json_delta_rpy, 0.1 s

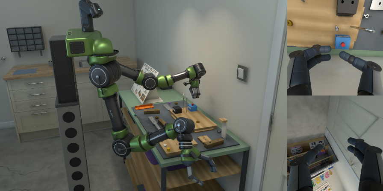R 445 -576 79, 53 -42 -74, 85 32 42, 63, tips 0 -41 145, 12 40 146, -12 40 146. L 746 174 144, 0 0 -100, 3 100 0, 18, tips 0 18 129, 12 -17 130, -12 -17 130. Base. Camera -30 -1375 778, 23 91 -34, 96 -26 -3

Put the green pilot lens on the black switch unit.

{"left": {"position": {"x": -14.9, "y": -17.0, "z": -3.6}, "rotation": {"roll": 0.1, "pitch": 0.1, "yaw": -3.9}}}
